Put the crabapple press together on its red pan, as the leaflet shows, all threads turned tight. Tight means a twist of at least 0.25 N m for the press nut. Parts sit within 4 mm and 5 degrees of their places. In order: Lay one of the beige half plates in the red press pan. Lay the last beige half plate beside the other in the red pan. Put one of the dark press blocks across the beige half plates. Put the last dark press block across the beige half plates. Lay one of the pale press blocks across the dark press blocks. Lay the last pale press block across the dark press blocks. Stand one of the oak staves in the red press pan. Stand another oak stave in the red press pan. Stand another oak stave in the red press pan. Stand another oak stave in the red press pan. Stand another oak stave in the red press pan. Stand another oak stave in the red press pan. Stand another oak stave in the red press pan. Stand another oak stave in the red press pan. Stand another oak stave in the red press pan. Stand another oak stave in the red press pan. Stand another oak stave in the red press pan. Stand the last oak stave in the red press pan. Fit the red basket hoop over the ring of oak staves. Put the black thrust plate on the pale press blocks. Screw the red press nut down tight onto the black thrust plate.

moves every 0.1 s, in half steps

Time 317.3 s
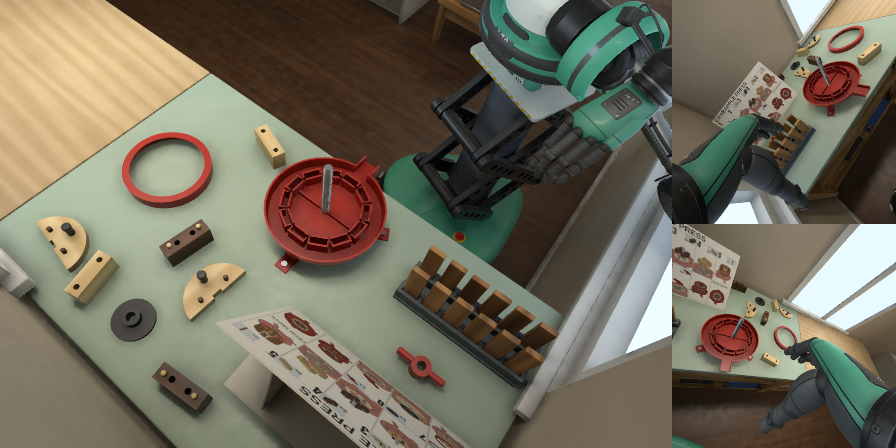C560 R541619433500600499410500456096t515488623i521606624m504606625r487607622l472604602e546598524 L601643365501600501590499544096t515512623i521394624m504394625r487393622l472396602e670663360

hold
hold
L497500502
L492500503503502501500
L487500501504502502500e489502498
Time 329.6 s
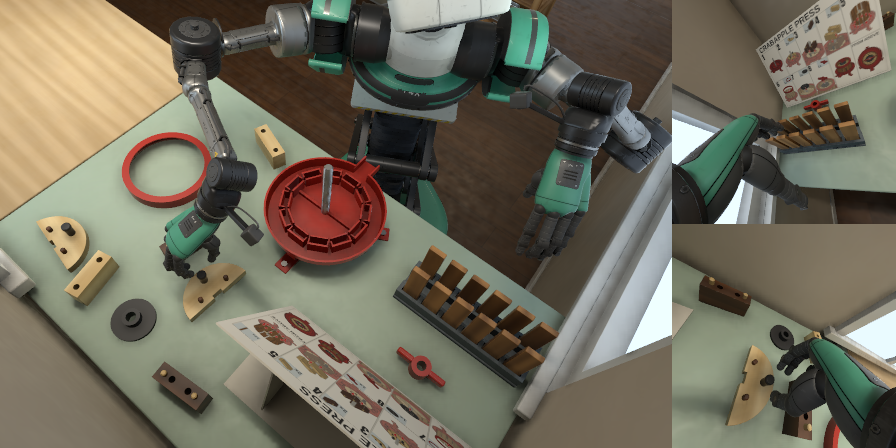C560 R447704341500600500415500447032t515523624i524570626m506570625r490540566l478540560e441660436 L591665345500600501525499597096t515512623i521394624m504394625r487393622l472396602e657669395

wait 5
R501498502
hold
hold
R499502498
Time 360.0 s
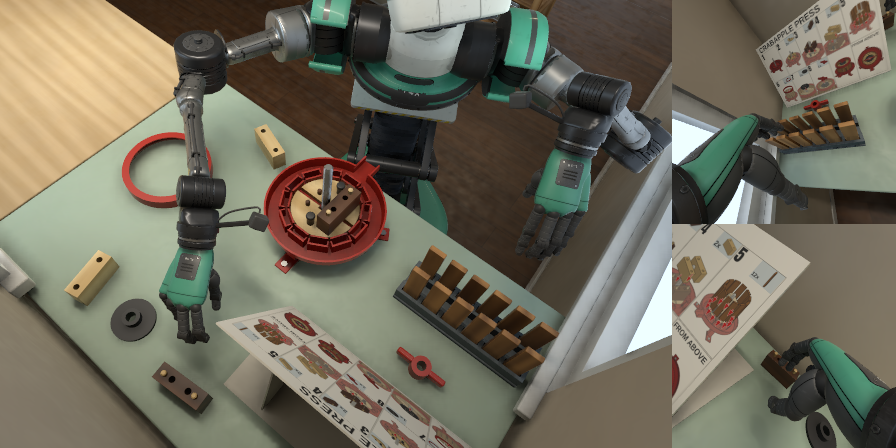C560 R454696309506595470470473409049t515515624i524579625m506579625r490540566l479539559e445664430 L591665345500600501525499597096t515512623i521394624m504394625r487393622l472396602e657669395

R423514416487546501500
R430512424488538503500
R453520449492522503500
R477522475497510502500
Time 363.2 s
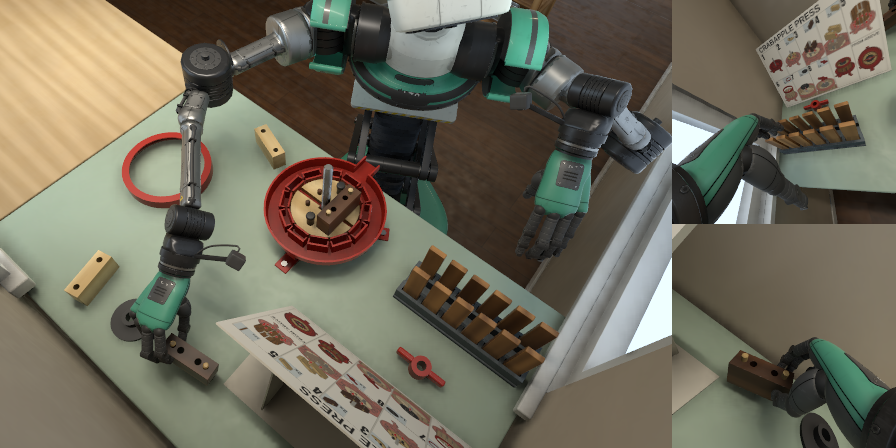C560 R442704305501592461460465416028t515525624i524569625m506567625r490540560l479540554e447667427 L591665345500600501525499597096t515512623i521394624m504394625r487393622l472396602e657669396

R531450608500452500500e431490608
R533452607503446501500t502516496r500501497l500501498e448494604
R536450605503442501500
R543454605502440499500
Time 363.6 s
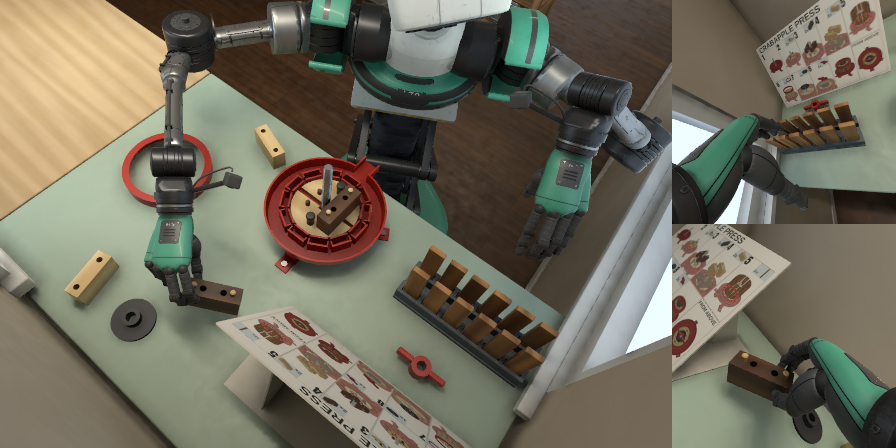C560 R448695325512592464491465407028t515525624i524569625m506567625r490541557l478541552e435666449 L591665345500600501525499597096t515512623i521394624m504394625r487393622l472396602e658669396

R551460603502440499500r500501499l500501499
R560468597502438499500
R567474595502438499500
R576482589503440498500
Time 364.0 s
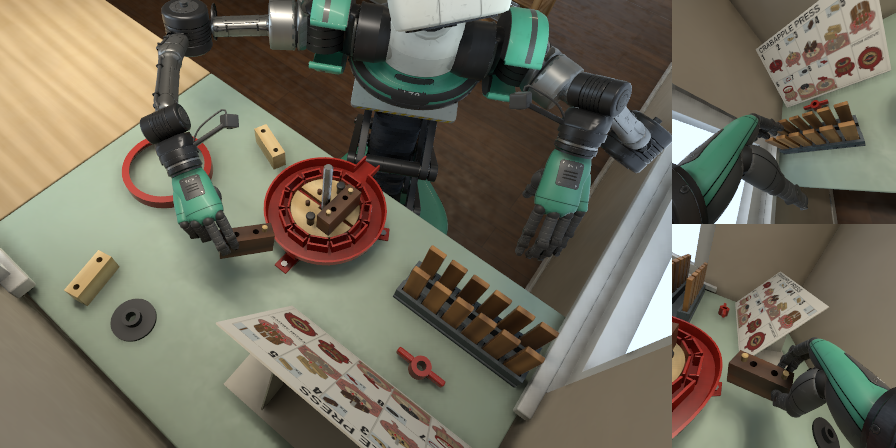C560 R463688349527593474536466413028t515525624i524569625m506567625r490542556l478542551e431668462 L591665345500600501525499597096t515512623i521394624m504394625r487393622l472396602e658669396

R583488585503444498500
R588492582502448496500
R590498578502452496500
R590500573502460496500
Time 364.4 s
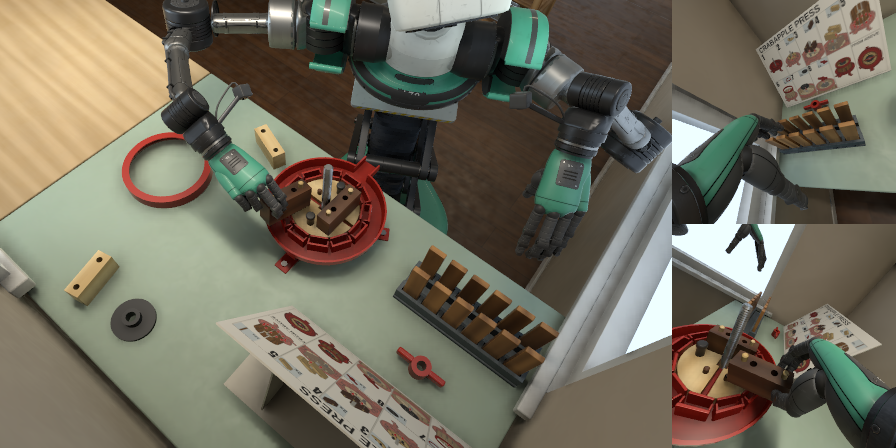C560 R483687367535593487565466432028t515525624i524569625m506567625r490542556l478542551e431668467 L591665345500600501525499597096t515512623i521394624m504394625r487393622l472396602e658669396

R581500567503472498500
R556508547502484499500
R529516524
R511514510
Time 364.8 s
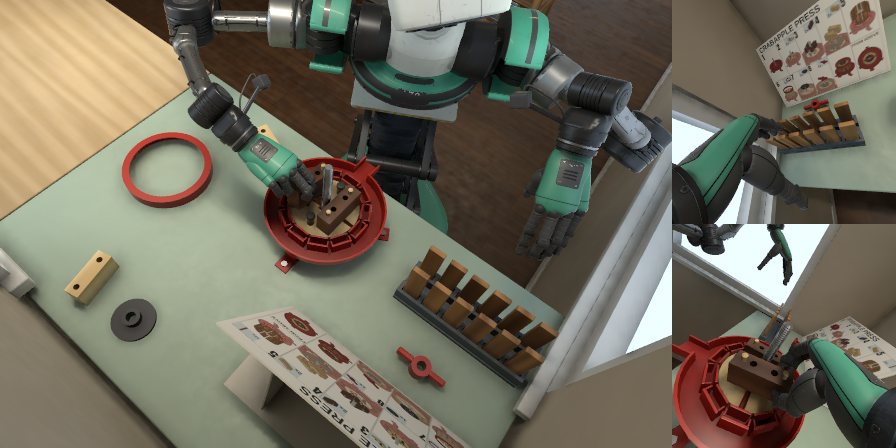C560 R493689375536593491571466438028t515525624i524569625m506567625r490542556l478542551e431669470 L591665345500600501525499597096t515512623i521394624m504394625r487393622l472396602e658669396

R505508504
hold
hold
hold
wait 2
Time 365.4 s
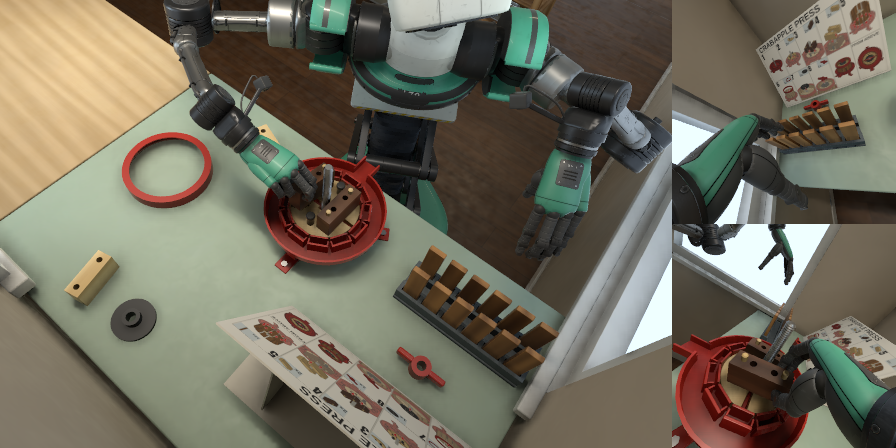C560 R493690375537593491571466438028t515525624i524569625m506567625r490542556l478542551e431669471 L591665345500600501525499597096t515512623i521394624m504394625r487393622l472396602e658669396

R501504494512496497500
R505506490524494497500
R506508487526492496500e503492453
R505506490519494497500
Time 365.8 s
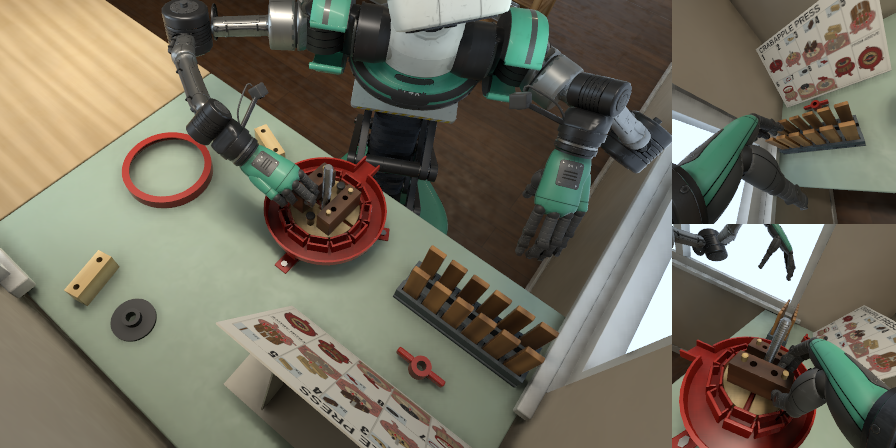C560 R494691374539592505573473437028t515525624i524569625m506567625r490542556l478542551e431668463 L591665345500600501525499597096t515512623i521394624m504394625r487393622l472396602e658669396

R501508494512496500500
R500512500
R501514502
R500514500
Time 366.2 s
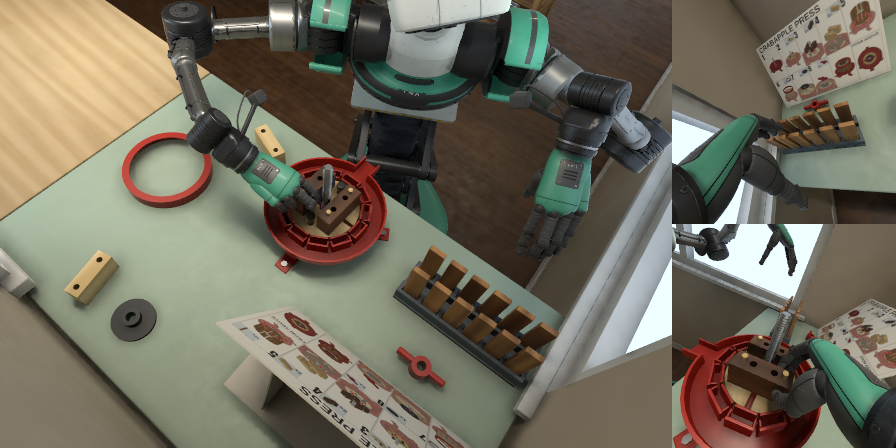C560 R495694374539591510574476437028t515525624i524569625m506567625r490542556l478542551e432668461 L591665345500600501525499597096t515512623i521394624m504394625r487393622l472396602e657669395

R500512500
R500508500500498500500
R501504502
hold
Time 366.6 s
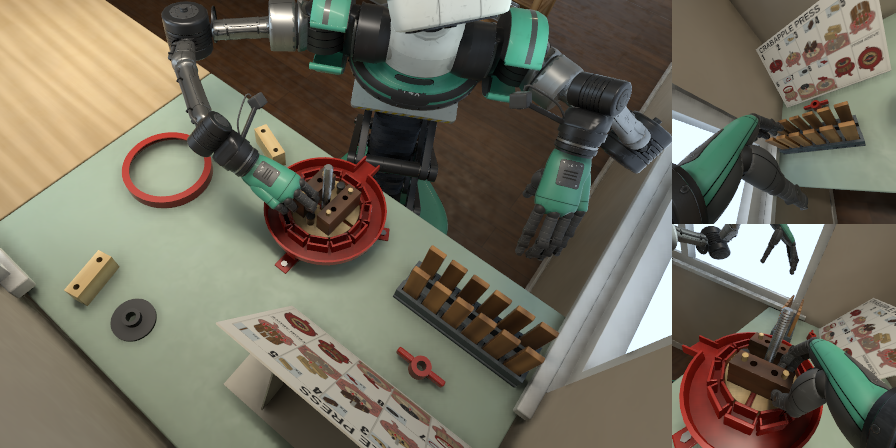C560 R495696374539591511574476438028t515525624i524569625m506567625r490542556l478542551e432669460 L591665345500600501525499597096t515512623i521394624m504394625r487393622l472396602e657669395

hold
Rt501512498i499494499m500495499
Rt500504500i500498500m500498500
Rt500499500i500501500m500501500
Rt500499500i500501500
Rt500498500i500502500m500502500
Rt500498500i500502500m500502500
R500500500t500496500i500503500m500504500
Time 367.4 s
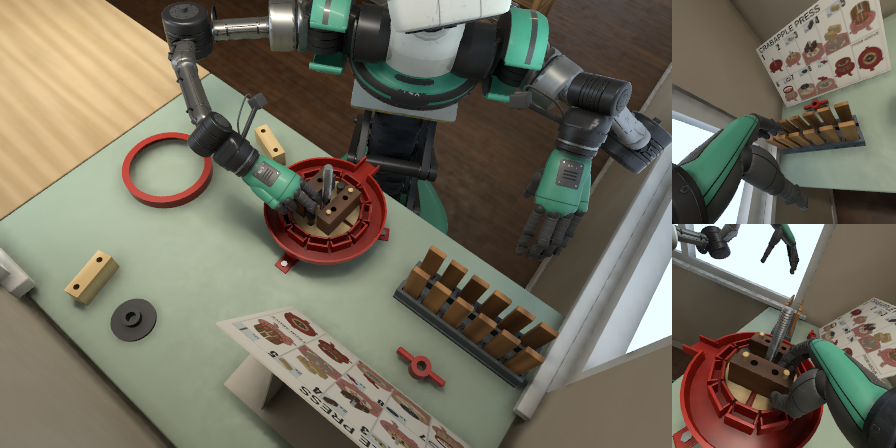C560 R495696374539591511574476438034t515522624i524572625m506570625r490542556l478542551e432669460 L591665345500600501525499597096t515512623i521394624m504394625r487393622l472396602e657669395

Rt500498500i500502500
Rm500504500
hold
R500496500
R500480500
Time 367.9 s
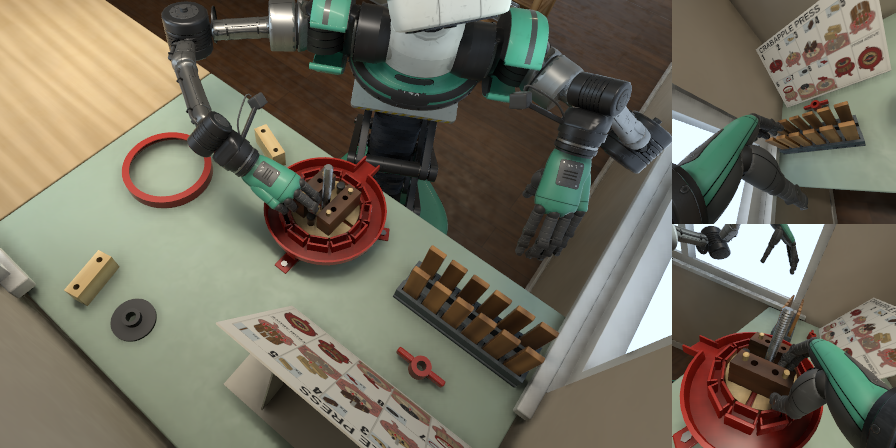C560 R495695374539591511574476438039t515520624i524573625m506574625r490542556l478542551e432669460 L591665345500600501525499597096t515512623i521394624m504394625r487393622l472396602e657669395

R498464504500498500500t500498500i500502500m500503500r500499501l500499501
R489452528498488504500t500496500i500504500m500504500r500497503l500499504
R481450555496476509500t500496500i500504500r500499506l500499503
R473460577494460513500t500497500i500503500r500499504l501499505
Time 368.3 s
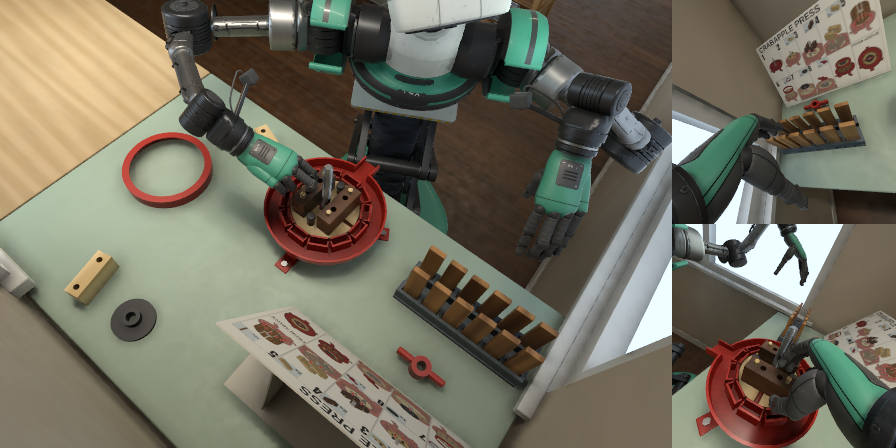C560 R492686382533593513583478448046t515517624i524577625m506578625r490540561l478540555e431667462 L591665345500600501525499597096t515512623i521394624m504394625r487393622l472396602e657669395

R468474587494446516500r500499503l501499504
R468480587490440518500m500501500r500500502l501499504
R472484582487440518500r500500502l500500502
R472492579488440515500r500500502
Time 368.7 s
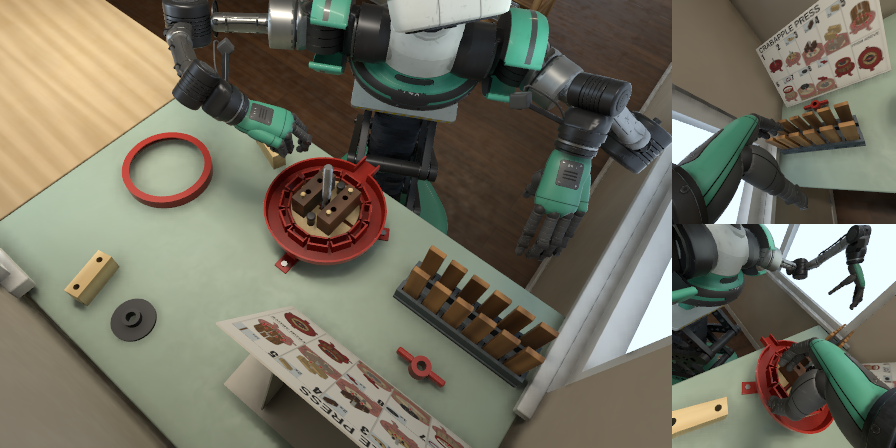C560 R484682400515598515599487489048t515516624i524578625m506579625r490540564l479539559e431667466 L591665345500600501525499597096t515512623i521394624m504394625r487393622l472396602e657669395

R472504579487438513500r500500502l500500501
R474526574483438511500
R477552564482440509500r500501501
R484576546484444505500
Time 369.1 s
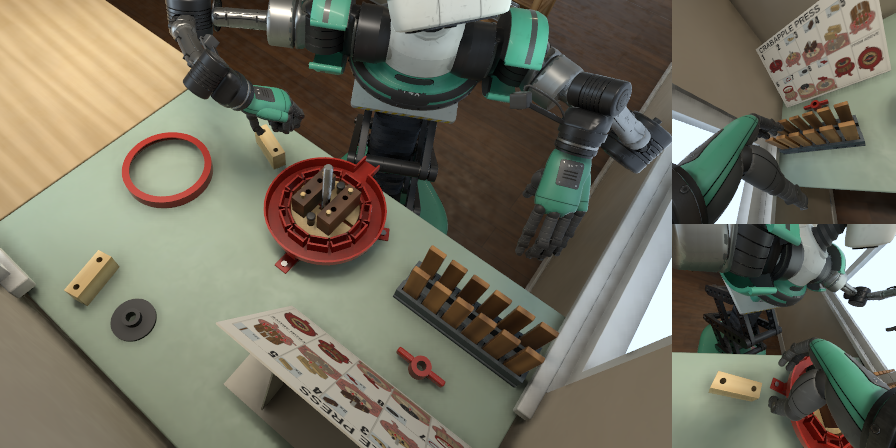C560 R478690414502600505594497534048t515516624i524578625m506579625r490540566l479539560e431668473 L591665345500600501525499597096t515512623i521394624m504394625r487393622l472396602e657669395

R493588526486450504500
R498570511492468503500
R499544503
R500522500
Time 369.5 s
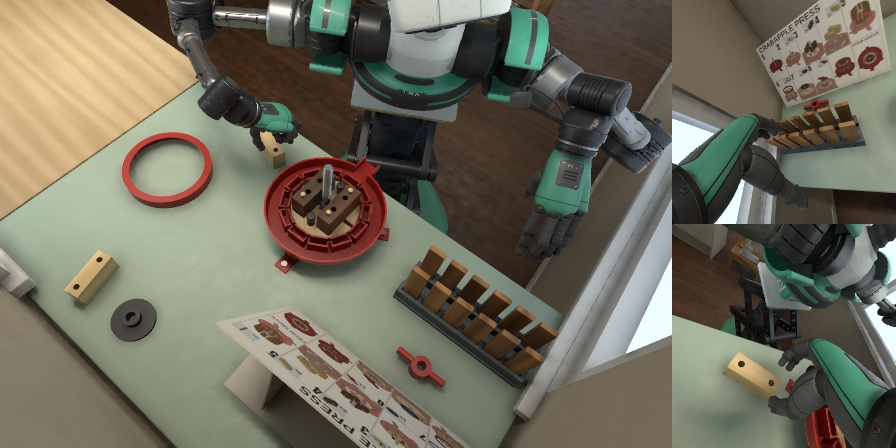C560 R478704416500600500586500551048t515516624i524578625m506579625r490540566l479539560e431669476 L591665345500600501525499597096t515512623i521394624m504394625r487393622l472396602e657669395

R501510502
R501502502498500501500
hold
hold
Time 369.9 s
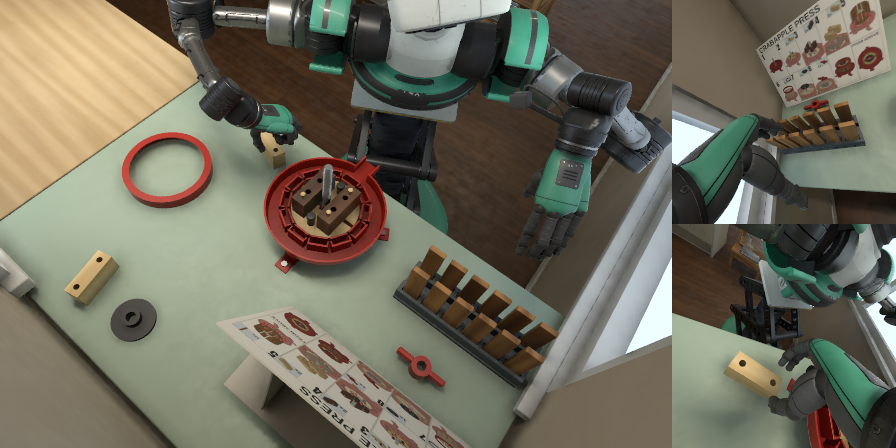C560 R478704416499600500586501551048t515516624i524578625m506579625r490540566l479539560e431669476 L591665345500600501525499597096t515512623i521394624m504394625r487393622l472396602e657669395

R503522501499500498500
R503544501
R501544502
R500532500500502500500t500503500i500497500m500498500
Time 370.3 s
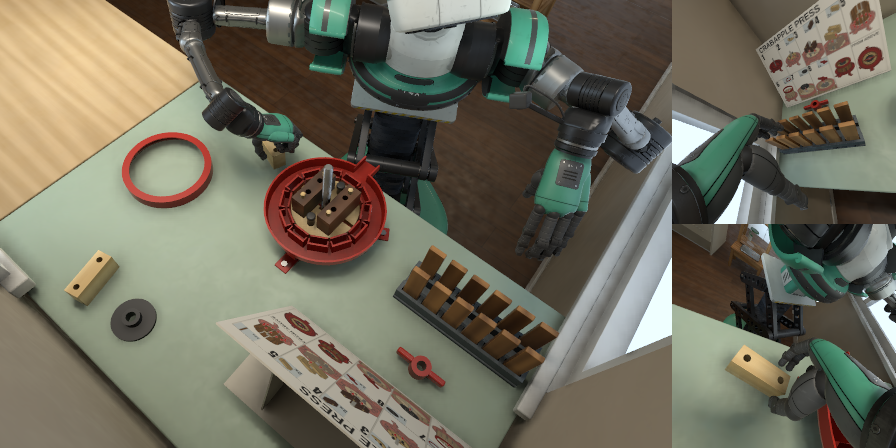C560 R478712416500600500586500551048t515516624i524578625m506579625r490540566l479539560e431670478 L591665345500600501525499597096t515512623i521394624m504394625r487393622l472396602e657669395

R500516500t500505500i500495500m500496500
hold
Rt500504500i500495500m500496500
Rt500504500i500495500m500496500
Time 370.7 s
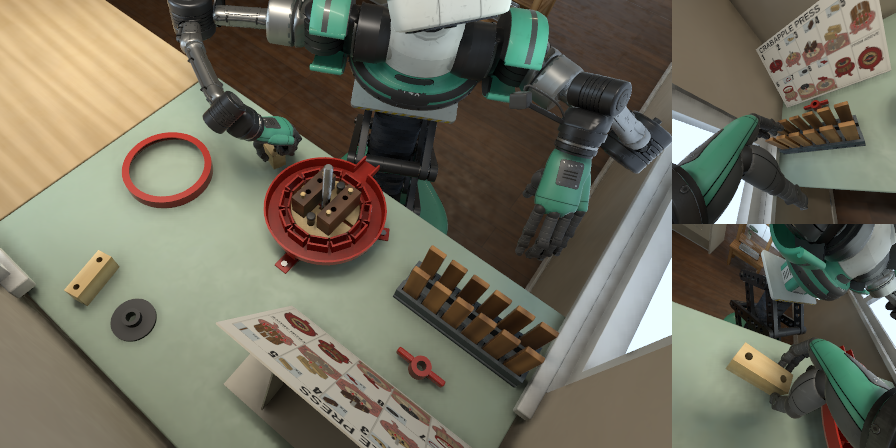C560 R478713416500600499586500550037t515521624i524572625m506574625r490540566l479539560e431670478 L591665345500600501525499597096t515512623i521394624m504394625r487393622l472396602e657669395

Ri500495500m500496500
Rt500504500i500495500m500496500
Rt500504500i500495500m500496500
Rt500499500i500501500m500496501
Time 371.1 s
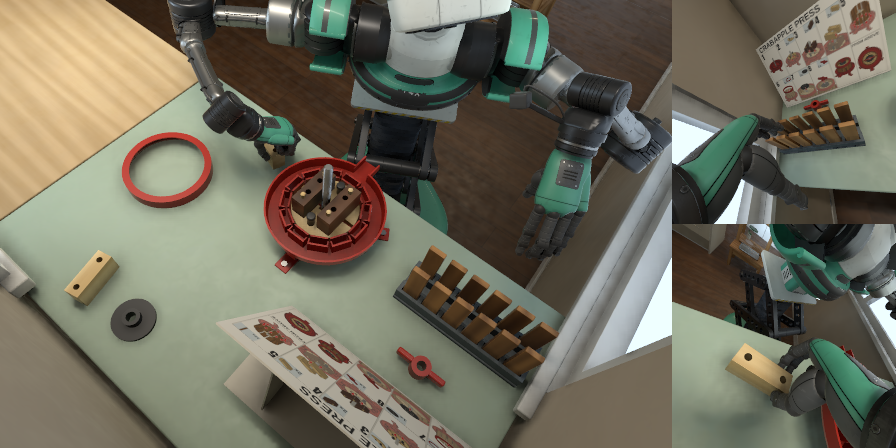C560 R478713416500600499586500550030t515523625i524568626m506569625r490540566l479539560e431670478 L591665345500600501525499597096t515512623i521394624m504394625r487393622l472396602e657669395

Ri500501500m500496501
Rt500502500i500498500m500501500
Rt501510498i499494499m500499498r500500499l500500499
Rt501517496i499491498m500496497r500500497l501500497
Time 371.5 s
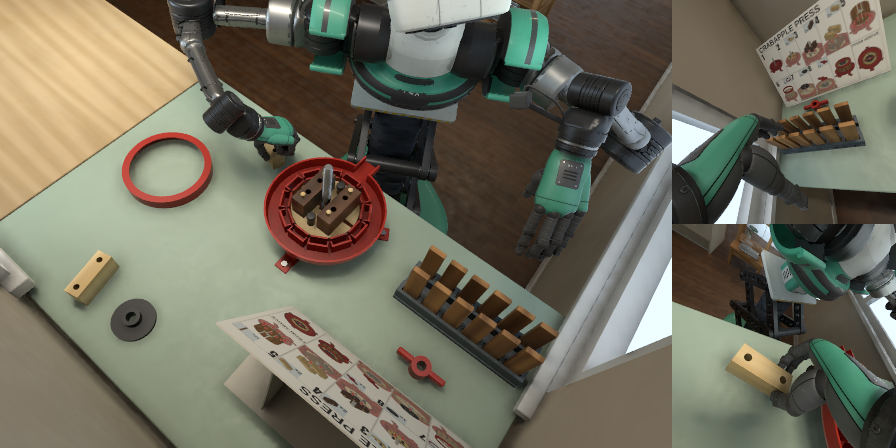C560 R478713416500600499586500550028t515524624i524567626m506568625r490540565l479539559e431670478 L591665345500600501525499597096t515512623i521394624m504394625r487393622l472396602e657669395

Rt502519495i499490497m500492497
R501498502t502517496r500500497l501500497
R501482502r500500497
R504462500500498500500l500500498
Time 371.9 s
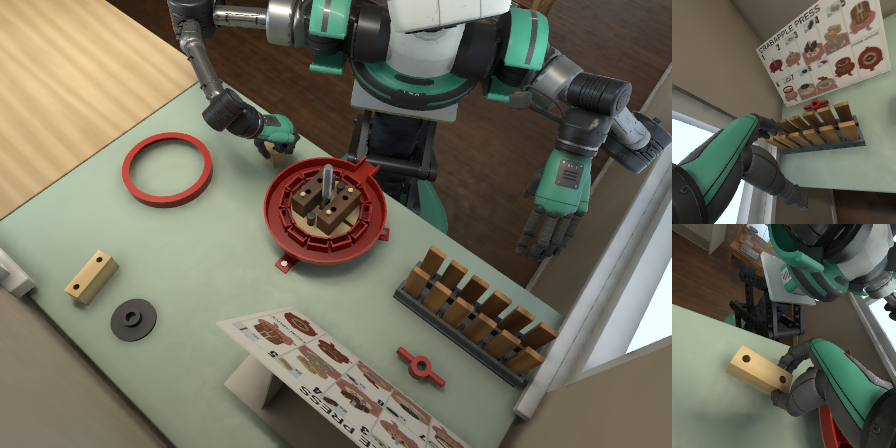C560 R478711416500600499586500551027t515525624i524567625m507567624r491540561l479539556e431670478 L591665345500600501525499597096t515512623i521394624m504394625r487393622l472396602e657669395

R519438493500494500500r500500497l500500498
R539420487501490502500
R561414480502486503500r500501497l500501498e502478421
R575412473499484503500e510466404
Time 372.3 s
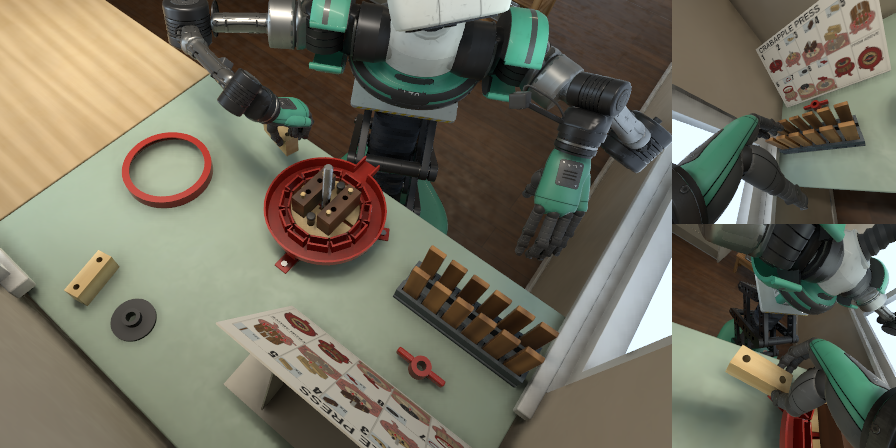C560 R488694413499600500582501558027t515525624i524567625m507567624r491541558l479540553e431668467 L591665345500600501525499597096t515512623i521394624m504394625r487393622l472396602e658669396

R580412470499482503500e518462398
R580416470501480502500r499501499l500501498e529462394
R580420458502480499500e544454391
R577430446501482497500
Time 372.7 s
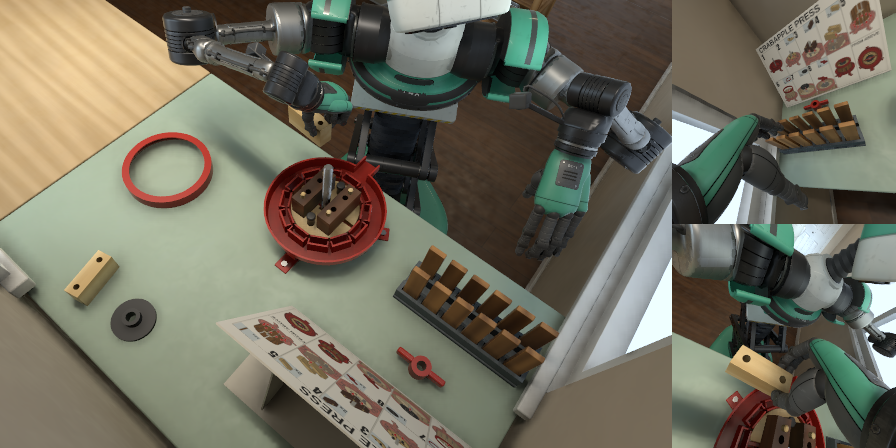C560 R506676404498600500572501569027t515525624i524567625m507567624r490542557l478541551e438659444 L591665345500600501525499597096t515512623i521394624m504394625r487393622l472396602e657669395

R571452426499482498500r500501499l500501499
R560476407499484498500
R544500398498488497500e568490421
R531518404498492497500e562496437
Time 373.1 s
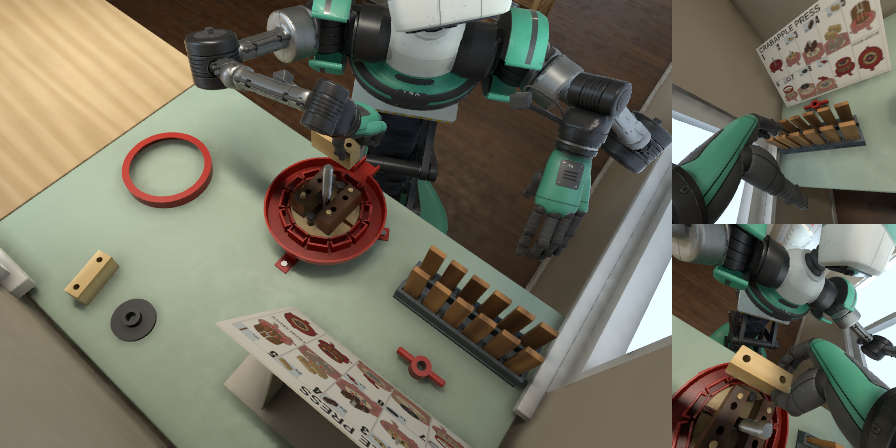C560 R518672385500600500565500576027t515525624i524567625m507567624r490542556l478542551e453653423 L591665345500600501525499597096t515512623i521394624m504394625r487393622l472396602e657669396

R517526434499496498500e538502464
R506526468
R500518488
R498508497
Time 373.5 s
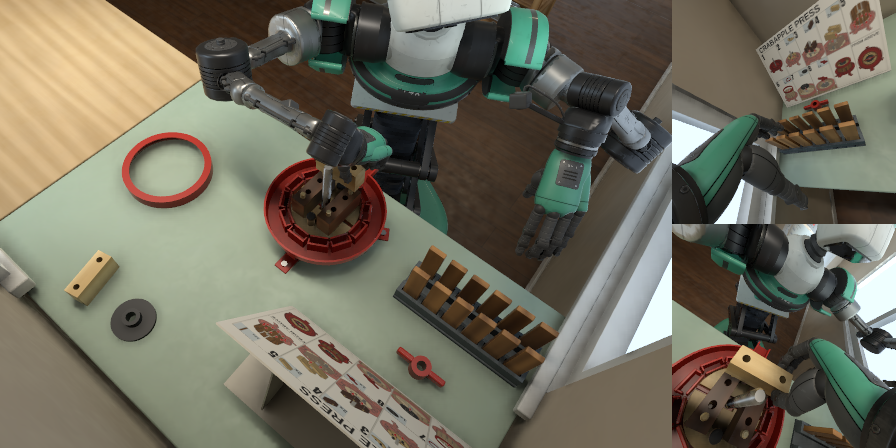C560 R520676378501600500564500577027t515525624i524567625m507567624r490542556l478542550e458654417 L591665345500600501525499597096t515512623i521394624m504394625r487393622l472396602e657669396

hold
R500500500
hold
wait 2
R500510496503500505500
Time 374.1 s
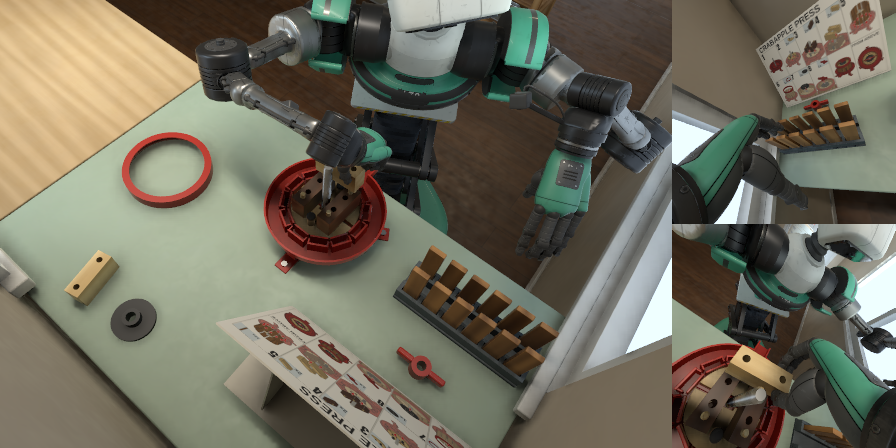C560 R520677378501600499564500577027t515525624i524567625m507567624r490542556l478542550e458654417 L591665345500600501525499597096t515512623i521394624m504394625r487393622l472396602e658669396

R500518493506500510500
R501520494
R501516497
R497514499t503517495r500501500
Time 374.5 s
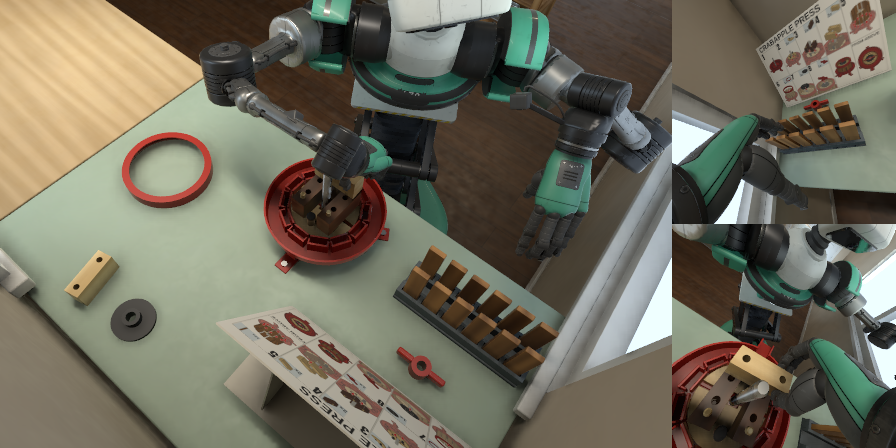C560 R520681376496600502564501577027t515525624i524567625m507567624r490542556l478542550e460656416 L591665345500600501525499597096t515512623i521394624m504394625r487393622l472396602e658669396

R498512501500502500500
R498510501501504502500
R500508500
R500504500500502500500
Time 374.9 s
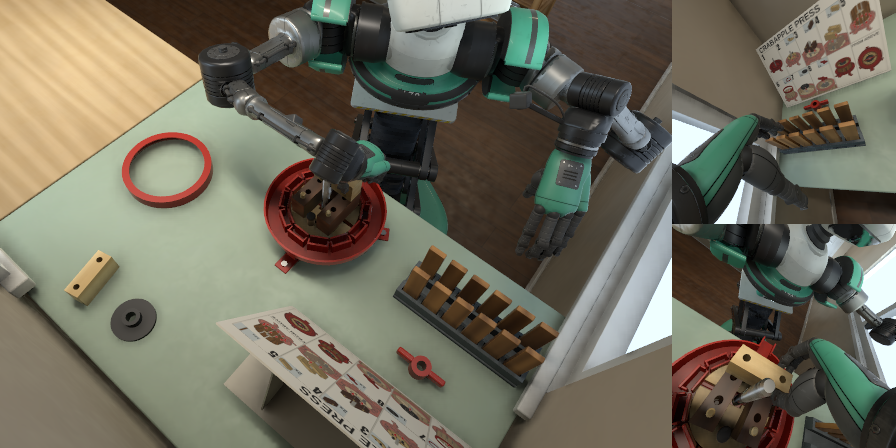C560 R519683376496600503565501576027t515525624i524567625m507567624r490543556l478542550e459657416 L591665345500600501525499597096t515512623i521394624m504394625r487393622l472396602e658669396

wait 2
R500502500t501509498i499495499m499497499
Rt501500500i500500501m500499500
Rt500499500i500501500m500501500
Rt500499500i500502500m500502500
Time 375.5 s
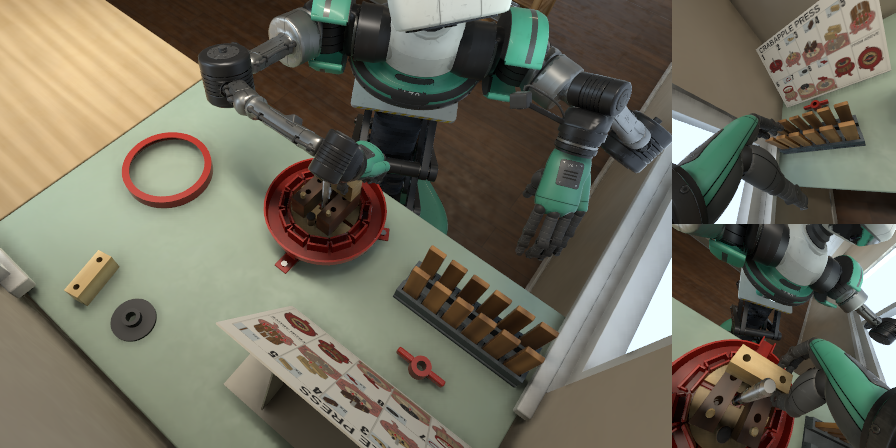C560 R519683376496600503565501576029t515523624i524568626m507568624r490543556l478542550e459657416 L591665345500600501525499597096t515512623i521394624m504394625r487393622l472396602e658669396

Rt500498500i500502499m500502500
Rt500498500i500503500m500503500
Rt500495500i500506500m500505500r500498503l500498503
Rt500497500r500497504l500499503
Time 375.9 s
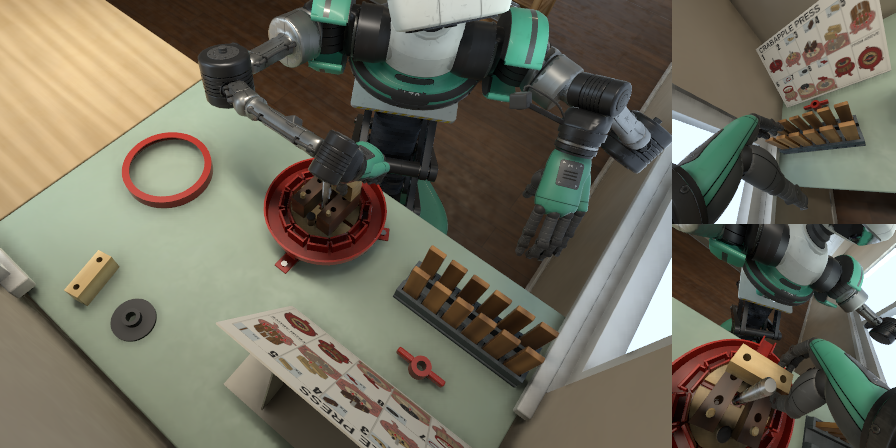C560 R519684376496600503565501576036t515521624i524572626m507572624r490543557l478541551e459657416 L591665345500600501525499597096t515512623i521394624m504394625r487393622l472396602e658669396

Rm500503501r500498507l501498506
Rl501499503
R501488502r500500504l500500502
R501470502l500500502
